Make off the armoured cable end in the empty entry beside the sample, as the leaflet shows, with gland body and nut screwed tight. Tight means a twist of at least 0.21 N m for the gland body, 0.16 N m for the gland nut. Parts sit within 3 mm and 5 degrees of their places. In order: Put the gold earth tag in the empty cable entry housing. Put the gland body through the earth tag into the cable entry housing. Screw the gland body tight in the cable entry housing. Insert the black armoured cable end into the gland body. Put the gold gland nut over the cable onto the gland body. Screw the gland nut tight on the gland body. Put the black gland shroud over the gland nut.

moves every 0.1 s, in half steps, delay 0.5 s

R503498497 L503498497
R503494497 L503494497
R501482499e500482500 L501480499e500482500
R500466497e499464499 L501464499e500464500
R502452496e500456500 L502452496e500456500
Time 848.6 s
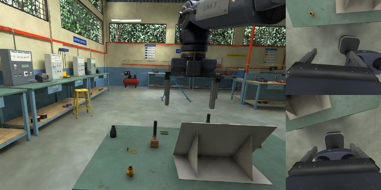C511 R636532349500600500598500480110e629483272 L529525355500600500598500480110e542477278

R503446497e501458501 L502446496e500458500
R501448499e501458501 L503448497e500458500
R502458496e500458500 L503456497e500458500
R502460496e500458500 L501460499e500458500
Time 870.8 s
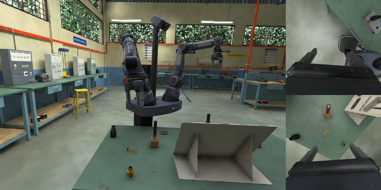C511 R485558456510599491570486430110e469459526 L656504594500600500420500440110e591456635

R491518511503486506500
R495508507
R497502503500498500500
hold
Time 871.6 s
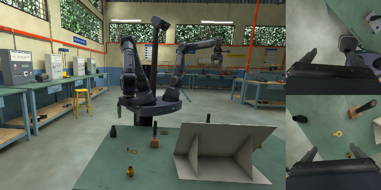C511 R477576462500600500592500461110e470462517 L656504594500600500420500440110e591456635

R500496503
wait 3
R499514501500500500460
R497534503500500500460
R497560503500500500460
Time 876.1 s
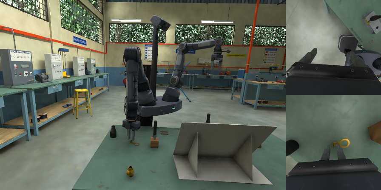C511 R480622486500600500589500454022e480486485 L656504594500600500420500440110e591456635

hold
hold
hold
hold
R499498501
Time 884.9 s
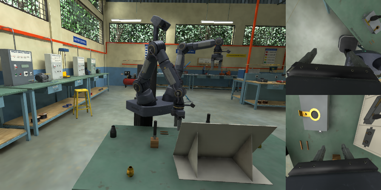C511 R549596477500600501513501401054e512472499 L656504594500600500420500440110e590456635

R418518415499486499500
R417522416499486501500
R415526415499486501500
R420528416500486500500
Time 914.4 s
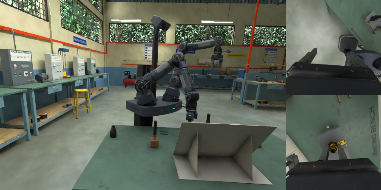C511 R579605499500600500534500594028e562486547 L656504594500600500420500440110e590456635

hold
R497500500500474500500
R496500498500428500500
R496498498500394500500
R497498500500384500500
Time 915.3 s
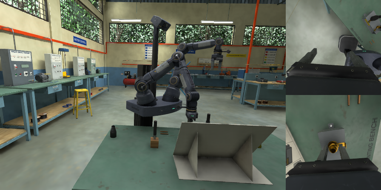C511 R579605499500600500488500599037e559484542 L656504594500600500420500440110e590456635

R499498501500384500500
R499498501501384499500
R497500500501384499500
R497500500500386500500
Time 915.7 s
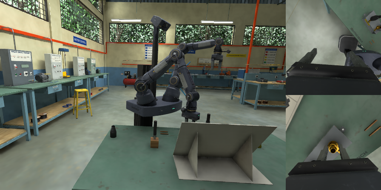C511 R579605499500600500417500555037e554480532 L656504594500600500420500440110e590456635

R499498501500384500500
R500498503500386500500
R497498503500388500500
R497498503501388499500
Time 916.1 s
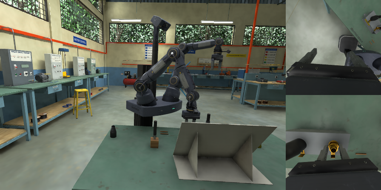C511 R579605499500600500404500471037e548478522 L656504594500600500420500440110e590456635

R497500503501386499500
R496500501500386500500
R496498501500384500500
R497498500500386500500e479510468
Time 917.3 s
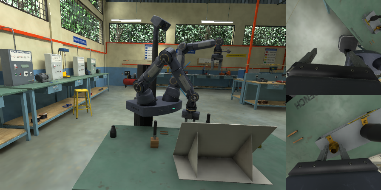C511 R579605499500600500597500477037e532483498 L656504594500600500420500440110e590456635

R497500500500410500500
R497498500500458500500
R499498501
R499500501500500500500
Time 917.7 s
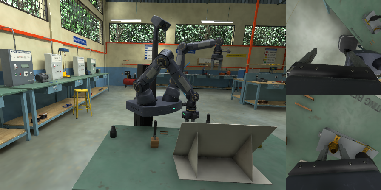C511 R579605499500600500580500560037e527488490 L656504594500600500420500440110e590456635

hold
hold
hold
R497498500500500500463
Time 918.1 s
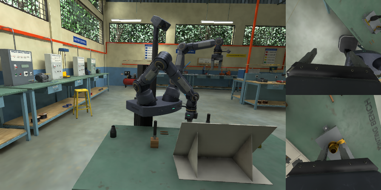C511 R579605499500600500549500587037e525491487 L656504594500600500420500440110e590456635

hold
hold
hold
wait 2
R499498501499526499500
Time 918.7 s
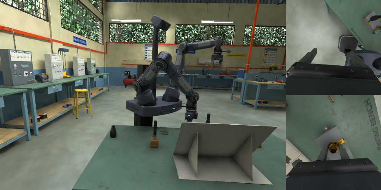C511 R579605499499600500549500587036e525491487 L656504594500600500420500440110e590456635

R499500501499572499500
R499500501500604500500
R499500501500616500500
R499500501500618500500
R499500501500616500500
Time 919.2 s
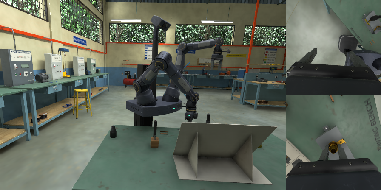C511 R579605499500600500551500586028e525490488 L656504594500600500420500440110e590456635

R499500501499614501500
R499500501500614503500
R497500500501614501500e528482540
R496500501500614500500
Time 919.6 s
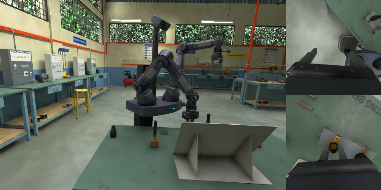C511 R579605499500600500597500526028e529486494 L656504594500600500420500440110e590456635

R496498501499614501500
R496498501500614503500
R496498501501616501500
R496498501500616500500
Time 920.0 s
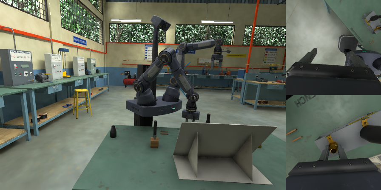C511 R580605499500600500582500442028e535482502 L656504594500600500420500440110e590456635

R496498501500616500500
R494498503501616501500
R494498503501614501500
R494498503501614501500
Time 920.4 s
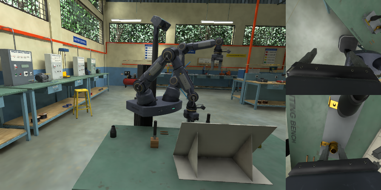C511 R580605499500600500509500400028e541479510 L656504594500600500420500440110e590456635

R496500504501616501500
R496500504501614501500
R496498504500616503500
R496498504500616503500
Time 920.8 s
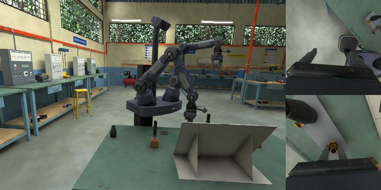C511 R580605498500600500429500430028e546478518 L656504594500600500420500440110e590456635

R496500504500614500500
R496500504500614500500
R496500504500616500500
R498500504500614500500
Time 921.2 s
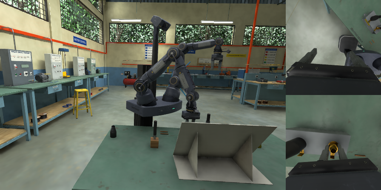C511 R579605498500600500400500510028e551479527 L656504594500600500420500440110e590456635

R498500504500616500500
R498500504500614500500
R497498503500590500500
R499498501500540500500
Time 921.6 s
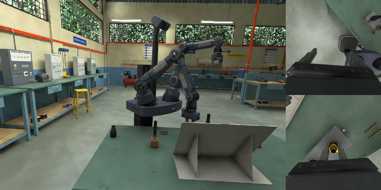C511 R579605499500600500443500582028e557482537 L656504594500600500420500440110e590456635

R499498501500510500500
hold
hold
R499498501500500500517
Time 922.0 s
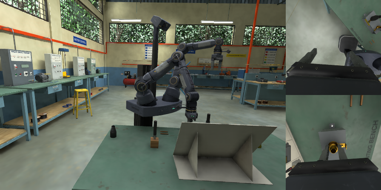C511 R579605499500600500524500597028e562486545 L656504594500600500420500440110e590456635

hold
hold
hold
hold
hold
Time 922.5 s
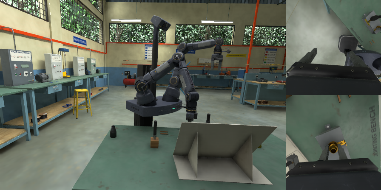C511 R579605499500600500535500594028e562486546 L656504594500600500420500440110e590456635

R497500500500484500500
R497500500500460500500
R497498500500432500500
R497498500500412500500
R499498501500400500500
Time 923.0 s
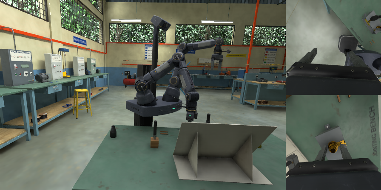C511 R579605499500600500534500594045e562486546 L656504594500600500420500440110e590456635

R497500500500396500500
R497498500500394500500
R500498500501396499500
R500498500501396499500
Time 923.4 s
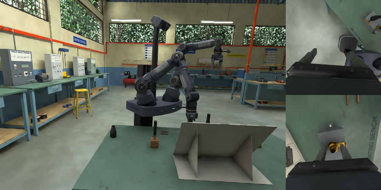C511 R579605499500600500497500600045e559483541 L656504594500600500420500440110e590456635

R497498500500396500500
R497498500500396500500
R499500501500394500500
R500500500500400500500
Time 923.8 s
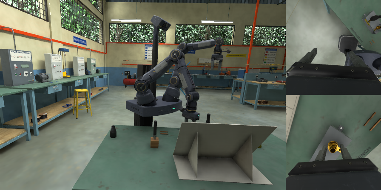C511 R579605499500600500428500569045e554480532 L656504594500600500420500440110e590456635

R497498500500404500500
R497502500501426499500
R499512501501460499500
R499514501500484500500
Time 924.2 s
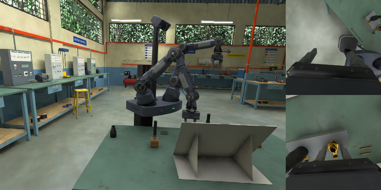C511 R579605499500600500400500496045e549478524 L656504594500600500420500440110e590456635

hold
R497500500500500500460
R497498500500500500460
R497498500500500500460
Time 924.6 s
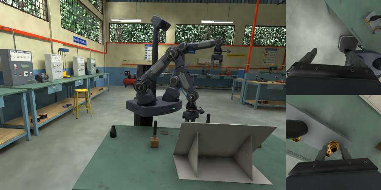C511 R579606499500600500421500439045e546479517 L656504594500600500420500440110e590456635

hold
R499500501500500500467
hold
R499500501500518500500
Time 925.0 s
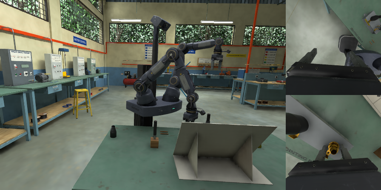C511 R579607499500600500423500436045e547480517 L656504594500600500420500440110e590456635

R499500501500550500500
R499500501500570500500e520502531
R497500500500578500500
R496500501500578500500
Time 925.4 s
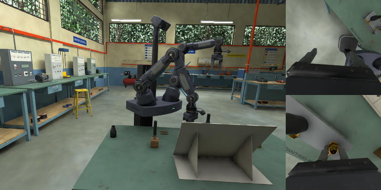C511 R579607499500600500423500436033e547480517 L656504594500600500420500440110e590456635

R496500501500580500500
R496500501499560501500
R497498500499528501500
hold
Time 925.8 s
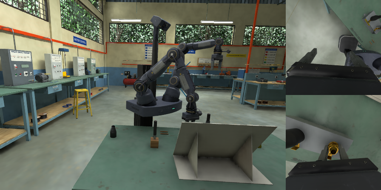C511 R579607499500600501403500477033e550480522 L656504594500600500420500440110e590456635

hold
R497498500500504500514
R497498500500504500512
hold
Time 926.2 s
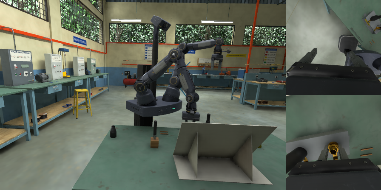C511 R579607499500600500402500518033e553481527 L656504594500600500420500440110e590456635

hold
hold
R499500501
hold
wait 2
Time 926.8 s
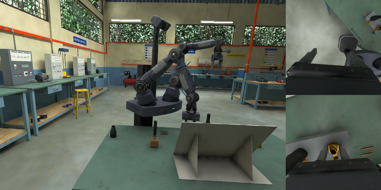C511 R579607499500600500402500519045e553481527 L656504594500600500420500440110e590456635

R496484501
R496468498
R495448494500496500500
R488434487500492500500
R471432462501480499500
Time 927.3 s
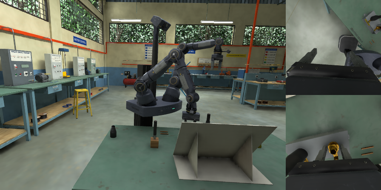C511 R579607499500600500402500520045e553481527 L656504594500600500420500440110e590456635

R455436435500468500500
R448440418500462500500
R444440413500458500500
R441440413500458500500
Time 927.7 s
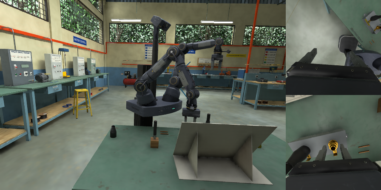C511 R578597497500600500401500517045e547474530 L656504594500600500420500440110e590456635

R442438415500458500500
R442440415500458500500
R446444419499460501500
R454452431499466501500
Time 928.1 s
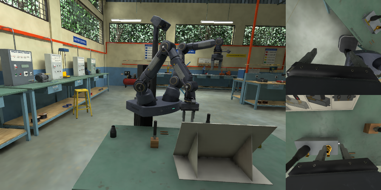C511 R568584481500600500401500489045e533467521 L656504594500600500420500440110e591456635

R463460444500472500500
R472472460500480500500
R481482476500488500500
R491490490
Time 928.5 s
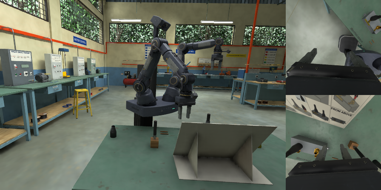C511 R556571462500600500409500459045e519465513 L656504594500600500420500440110e590456635

hold
hold
R499500501
B500500499
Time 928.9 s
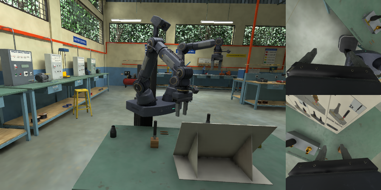C511 R550564453500600501417500445045e514465510 L656504594500600500420500440110e590456635

B501504494
B502512483
B504520470
B505527459
B507533450
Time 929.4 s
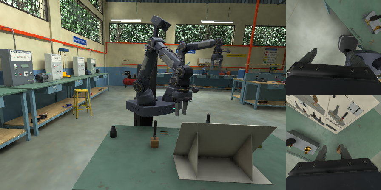C511 R550564452500600501417500445045e514465509 L656504594500600500420500440110e591456635

B509540439
B510544433
B510547428
B511549425
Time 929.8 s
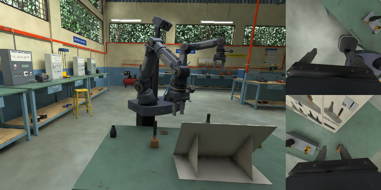C511 R545564454500600501413500452045e514466514 L663504586500600500415500447110e601456632

B511550424
B511548426
B511546429
B510544433
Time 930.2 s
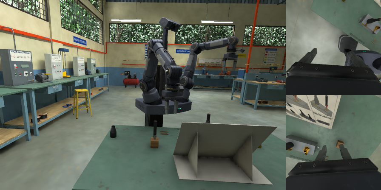C511 R535564460500600501405500470045e516466525 L677504566500600500406500465110e625456624

B508538442
B507533450
B505525462
B503518472
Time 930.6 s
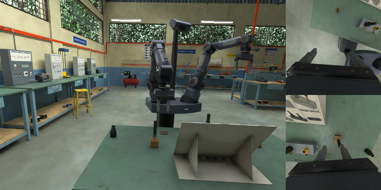C511 R525564469500600500400500493045e522466536 L687504540500600500401500487110e650456608

B502510483
hold
hold
hold
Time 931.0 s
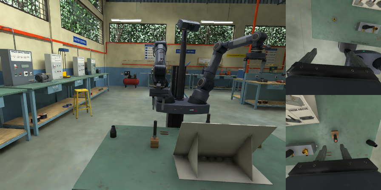C511 R520564476500600500400500508045e526465544 L691504522500600500400500503110e664456595

hold
hold
hold
hold
